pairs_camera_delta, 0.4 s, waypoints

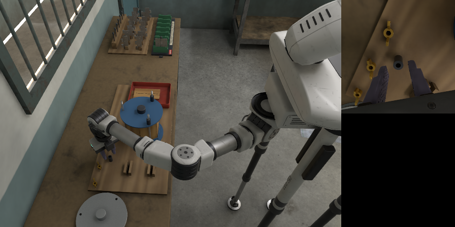R -266 174 1130, -1 69 73, 77 -46 44, 34. Camera 1829, 1 -68 -73

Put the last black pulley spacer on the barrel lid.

position x=+0 y=+21 z=+22 rotation rx=+0.0 ry=-0.2 rz=-0.4
